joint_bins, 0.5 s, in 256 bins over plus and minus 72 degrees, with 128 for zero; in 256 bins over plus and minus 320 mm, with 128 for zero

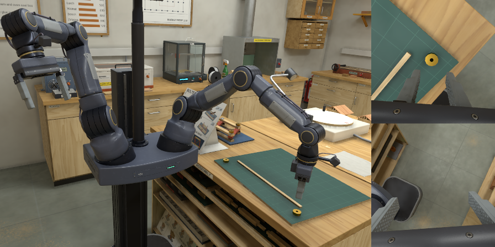R joints 25 -25 -7 95 2 89 -66, 256 -390 440, 35 20 -91, 50 -86 0, 110. L joints 5 52 -19 61 -5 63 16, 595 361 109, 0 0 -100, 51 -86 0, 40. Torso joints 587. Base. Camera 1160 -488 675, -80 50 -33, 51 86 4

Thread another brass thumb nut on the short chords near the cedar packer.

128 128 128 128 128 128 128 255 130 131 129 129 129 124 127 93 128 128 128 128
